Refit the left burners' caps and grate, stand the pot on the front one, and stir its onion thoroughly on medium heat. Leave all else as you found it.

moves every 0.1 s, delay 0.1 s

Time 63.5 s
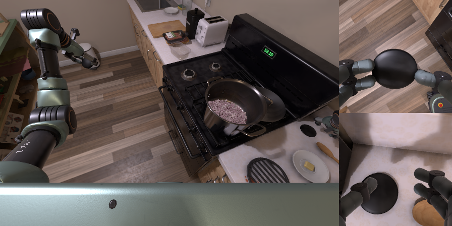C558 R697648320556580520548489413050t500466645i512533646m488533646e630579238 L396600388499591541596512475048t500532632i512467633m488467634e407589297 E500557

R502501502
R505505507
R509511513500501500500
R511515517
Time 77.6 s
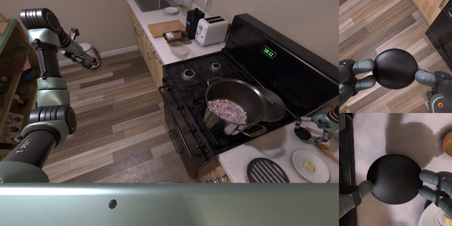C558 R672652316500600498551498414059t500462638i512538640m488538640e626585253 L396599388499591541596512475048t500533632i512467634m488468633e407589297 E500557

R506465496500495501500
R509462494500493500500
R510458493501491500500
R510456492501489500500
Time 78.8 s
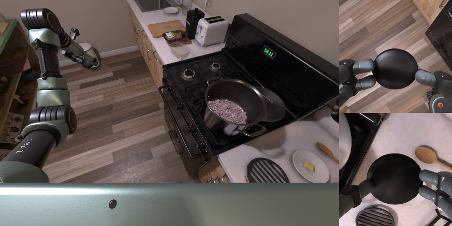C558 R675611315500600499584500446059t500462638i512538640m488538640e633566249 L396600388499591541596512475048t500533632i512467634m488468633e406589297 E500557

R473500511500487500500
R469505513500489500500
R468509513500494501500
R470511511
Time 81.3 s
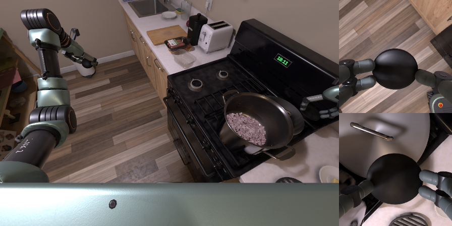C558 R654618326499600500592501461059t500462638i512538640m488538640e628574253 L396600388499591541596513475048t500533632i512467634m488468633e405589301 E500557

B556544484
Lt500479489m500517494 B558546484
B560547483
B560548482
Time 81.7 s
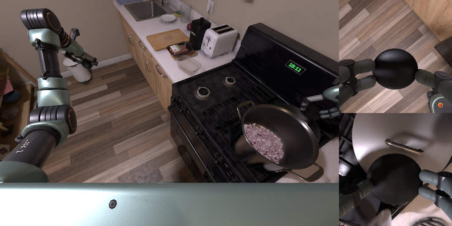C558 R654618326499600500592501461059t500462638i512538640m488538640e628574254 L396600388499591541596512475048t500533632i512467634m488468633e405589301 E500557

B562549482
B562550482
B561548483
B560548482
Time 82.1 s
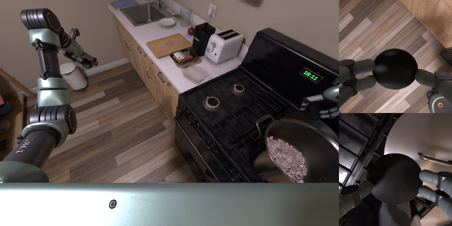C558 R655617326499600500592501461059t500462638i512538640m488538640e631574251 L396600388499591541596512475048t500533632i512467634m488468633e407589297 E500557

B561548482
B558545483
B557544484
B555544484
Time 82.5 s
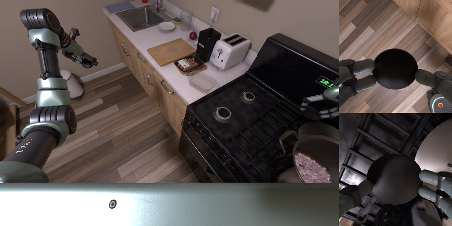C558 R655617325499600500592501461059t500462638i512538640m488538640e631574251 L396600388499591540596512475048t500533632i512467634m488468633e407589297 E500557

B552542485
B549539486
B547537486
B543534487
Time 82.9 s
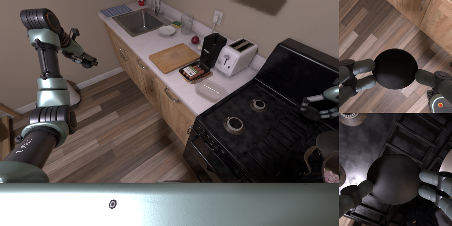C558 R655617325499600499592500461059t500462638i512538640m488538640e630574252 L396600387499591541596512475048t500533632i512467634m488468633e406589299 E500557

B539531488
B536529490
R500498497 B531525491
B526522492
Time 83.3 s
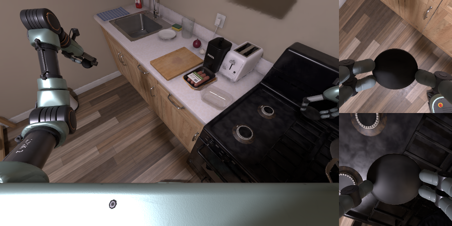C558 R655617325499600499592501461059t500462638i512538640m488538640e631574250 L396600387499591540596512475048t500533632i512467634m488468633e407589296 E500557

B522518493
B517514495
B512510497
B507506498
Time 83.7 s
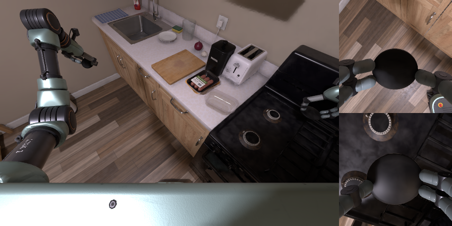C558 R655617325499600499592500461059t500462638i512538640m488538640e632573250 L396600387499591540596512475048t500533632i512467634m488468633e407589296 E500557

hold
hold
hold
hold
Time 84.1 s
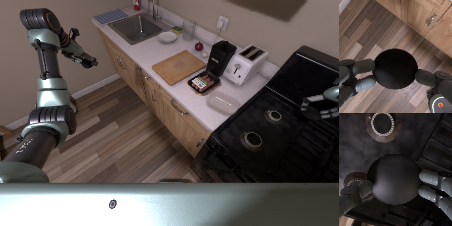C558 R655617325499600499592500461059t500462638i512538640m488538640e631573250 L396600387499591541596512475048t500533632i512467634m488468633e407589297 E500557

hold
hold
hold
hold
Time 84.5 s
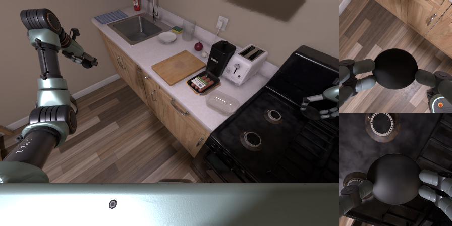C558 R655617326499600499592501461059t500462638i512538640m488538640e631574251 L396600388499591541596512475048t500533632i512467634m488468633e407589297 E500557

hold
hold
R496499498
R493501498500499500500
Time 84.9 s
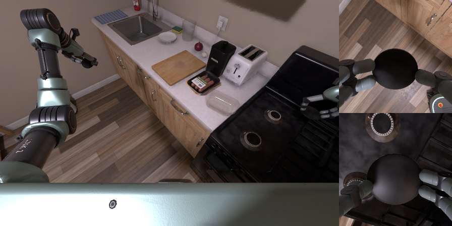C558 R655617326499600500592501461059t500462638i512538640m488538640e631574251 L396600388499591541596512475048t500533632i512467634m488468633e406589297 E500557

R488503497500498500500
R484505496501496500500
R480508495501495500500
R476510493500495499500
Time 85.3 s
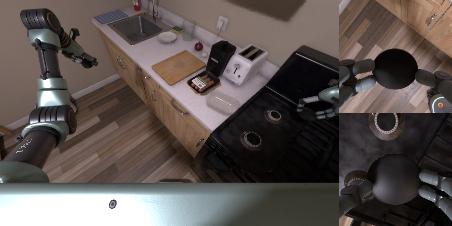C558 R650620325499600500594501465059t500462638i512538640m488538640e632573247 L396600388499591541596512475048t500533632i512467634m488468633e407589297 E500557

R472513492500494500500
R469515492500493500500
R466518491500492500500
R466518490501492500500
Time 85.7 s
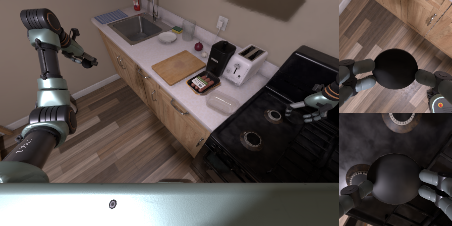C558 R638626323500600500596500473059t500462638i512538640m488538640e633572243 L396600388499591541596512475048t500533632i512467634m488468633e407589297 E500557

R466518488501491500500
R466518488500491500500
R467518487500492501500
R469518488500492501500
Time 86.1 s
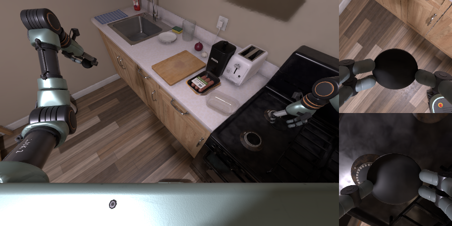C558 R626634320501600500599499484059t500462638i512538640m488538640e633572240 L396600388499591541596512475048t500533632i512467634m488468633e407589297 E500557

R472516488500493500500
R474514489500494500500
R479511490500495500500
R484509491500495500500
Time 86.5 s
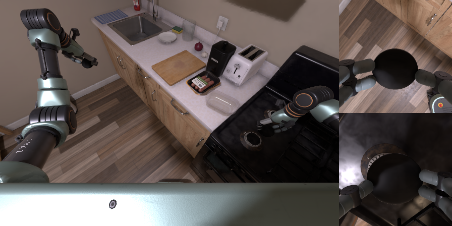C558 R614641316500600500600500494059t500462638i512538640m488538640e631578237 L396600388499591541596512475048t500533632i512467634m488468633e407589297 E500557

R489506493
R493503495500498501500
hold
hold
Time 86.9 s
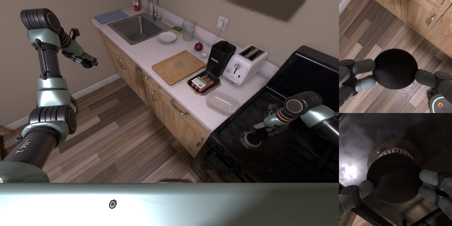C558 R609645313500600500600500499059t500462638i512538640m488538640e629583236 L396600388499591541596512475048t500533632i512467634m488468633e407589297 E500557

hold
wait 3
R501498498
hold
hold
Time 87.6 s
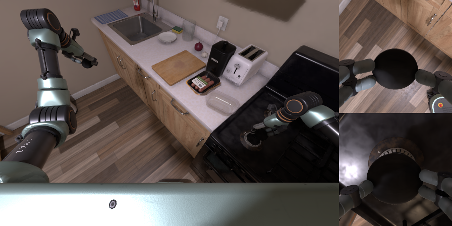C558 R609645313500600500600500500059t500462638i512538640m488538640e629582236 L396600388499591541596512475048t500533632i512467634m488468633e407589297 E500557

hold
R500501498501500499500
R500504497
R499511496
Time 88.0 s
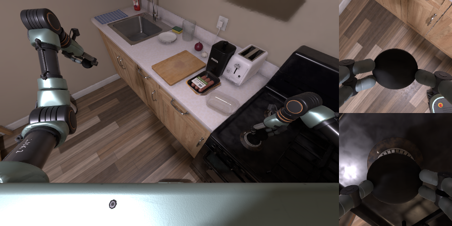C558 R610646313500600500600500500059t500462638i512538640m488538640e629582236 L396600388499591541596512475048t500533632i512467634m488468633e407589297 E500557

R499516496
R500518496
R501517496
R500515497
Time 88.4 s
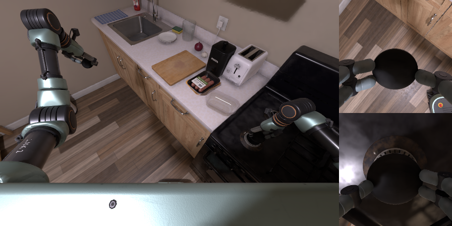C558 R610653312500600500600500500059t500462638i512538640m488538640e627588234 L396600388499591541596512475048t500533632i512467634m488468633e407589297 E500557

R499512498
R499509499
R500506499
hold
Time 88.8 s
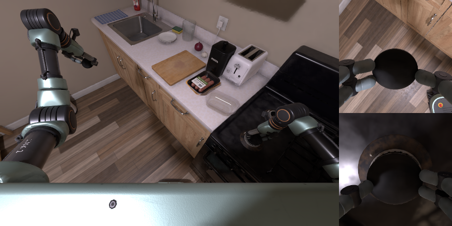C558 R610658312500600500600500500059t500462638i512538640m488538640e623593233 L396600388499591541596512475048t500533632i512467634m488468633e407589297 E500557

hold
R499498498
hold
hold
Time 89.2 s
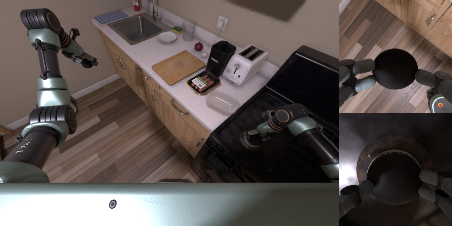C558 R610659312500600500600500500059t500462638i512538640m488538640e623594233 L396600388499591541596512475048t500533632i512467634m488468633e407589297 E500557

hold
R500499499
R500500499
R500501499499499500500
R500501499
R499500499500500500500
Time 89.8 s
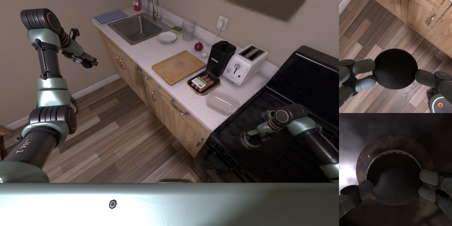C558 R610659312500600500600500500059t500462638i512538640m488538640e622595233 L396600388499591541596512475048t500533632i512467634m488468633e407589297 E500557

R500498499
hold
hold
hold
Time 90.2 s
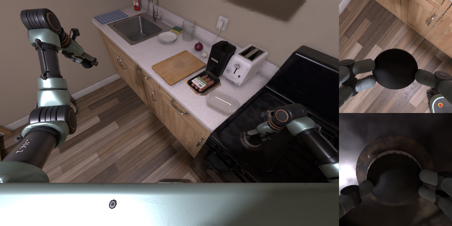C558 R610660312500600500600500500059t500462638i512538640m488538640e622595233 L396600388499591541596512475048t500533632i512467634m488468633e407589297 E500557

R499498498
hold
R500499498t500523492i500482496m500483496
Rt500509498i500493499m500493499
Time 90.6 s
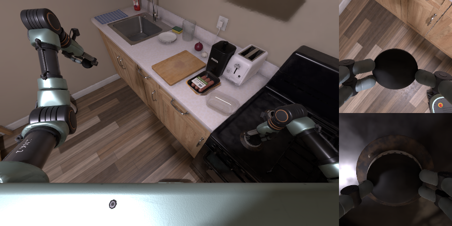C558 R610659312500600500600500500059t500462638i512538640m488538640e622595233 L396600388499591541596512475048t500533632i512467634m488468633e407589297 E500557

R500498499t500499501i500501501m500501501
R500497499t500499503i500502503m500502503
Rt500496505i500504505m500504505
R500498498t500495506i500505506m500505506
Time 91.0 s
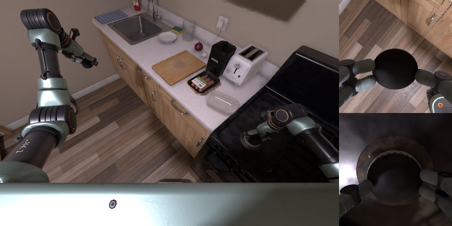C558 R610659312500600500600500500062t500461640i512540642m488540642e622595234 L396600388499591541596512475048t500533632i512467634m488468633e407589297 E500557

R500497498t500496504i500503504m500503504
R500495498t500498502
R500494499
R499495499
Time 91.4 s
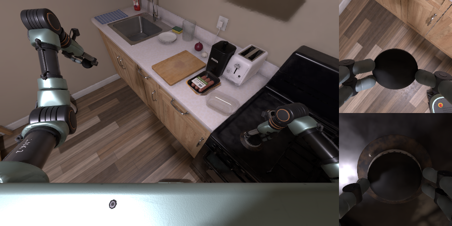C558 R610658312500600500600500500071t500456645i512544647m488544647e623594234 L396600388499591541596512475048t500533632i512467634m488468633e407589297 E500557

Rt500499500i500501500m500501500
R500498498
Rt500498500
hold
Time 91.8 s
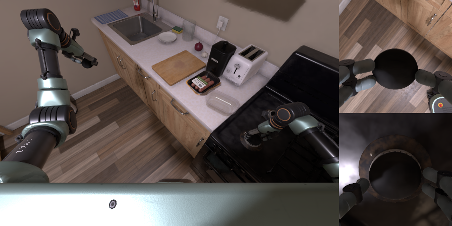C558 R610657312500600500600500500072t500455645i512544647m488544647e623593234 L396600388499591541596512475048t500533632i512467634m488468633e407589297 E500557

R500498499
R500494499
R500487499
R499477499
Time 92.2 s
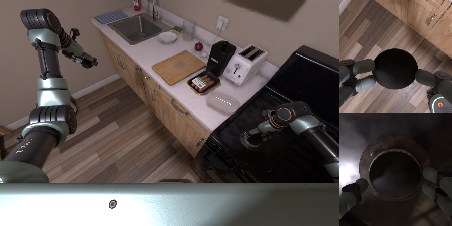C558 R610655312500600500600500500073t500454645i512545647m488544647e625591234 L396600388499591541596512475048t500533632i512467634m488468633e407589297 E500557

R497469501501501500500
R488467508504502500500
R477470516508503500500
R466475524512506499500
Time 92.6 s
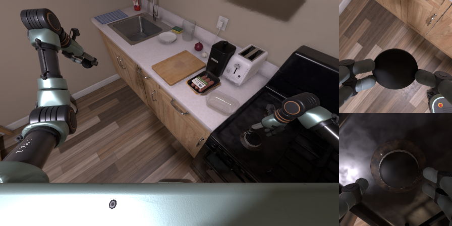C558 R607644315501600504600499498074t500454645i512545647m488545647e629584236 L396600388499591541596512475048t500533632i512467634m488468633e407589297 E500557

R460478530515509499500
R456481532518513500500
R457485531519516502500
R461491526519519503500
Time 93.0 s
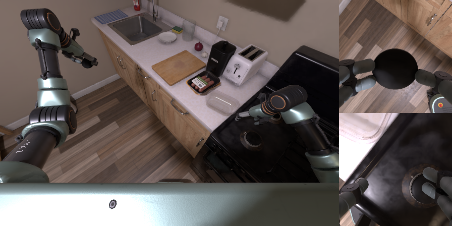C558 R589635330503596528598502480074t500454645i512545647m488545647e612606242 L396600388499591541596512475048t500533632i512467634m488468633e407589297 E500557

R468497520517518503500
R479500511512514502500
R488501505508510502500 Lm500516495
R496501502
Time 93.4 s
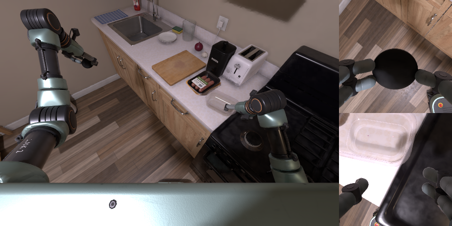C558 R579635336507590543592510463074t500454645i512545647m488545647e596618243 L396600388499591541596512475048t500533632i512467634m488468633e407589297 E500557

R500501500502502500500
R501500499
hold
hold
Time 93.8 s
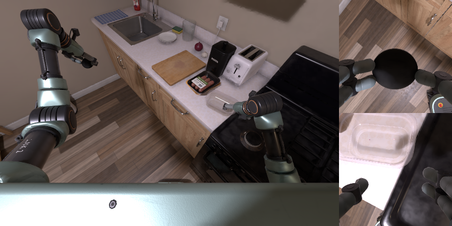C558 R578635337508589545591512460074t500454645i512545647m488545647e592620242 L396600388499591541596512475048t500533632i512467634m488468634e407589297 E500557

B498501495
B495503486
B491506473
B487508462
B483510452
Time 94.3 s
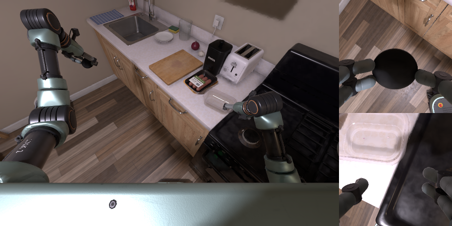C558 R579635336508589545591512460074t500454645i512545647m488545647e592620241 L396600387499591540596512475048t500533632i512467634m488468634e407589296 E500557

B480512443
B477515433
B475516426
B474517423
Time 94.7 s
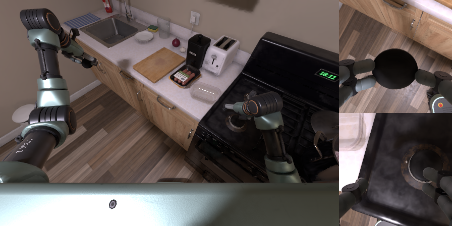C558 R578635336508589545591512460074t500454645i512545647m488545647e591620238 L396600388499591540596512475048t500533632i512467634m488468634e408589298 E500557

B473518419
B472519417
B472518417
B472518418
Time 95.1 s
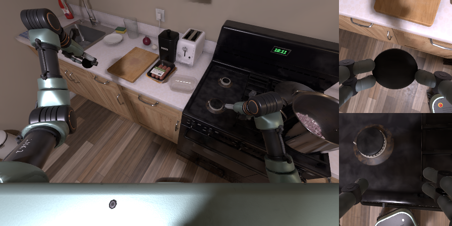C558 R578635337508589545591512460074t500454645i512545647m488545647e592620242 L396600388499591541596512475048t500533632i512467634m488468634e407589297 E500557

B473517422
B475516428
B478515433
B481513443
